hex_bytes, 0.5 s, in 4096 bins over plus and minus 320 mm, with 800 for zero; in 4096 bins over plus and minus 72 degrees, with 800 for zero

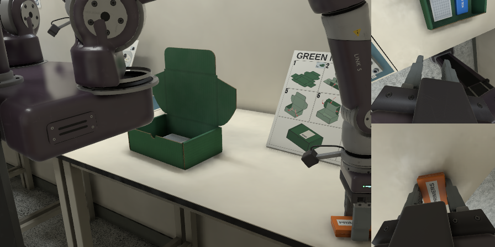R 295 435 640, 0 100 1, -15 1 -99, 48. L -266 192 1123, 22 96 -17, 32 -24 -92, 40. Base. Camera 448, -2 32 95, 100 6 0

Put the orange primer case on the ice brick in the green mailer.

7737756DD8017FE7A48717FE8047FF80080080092A800800800
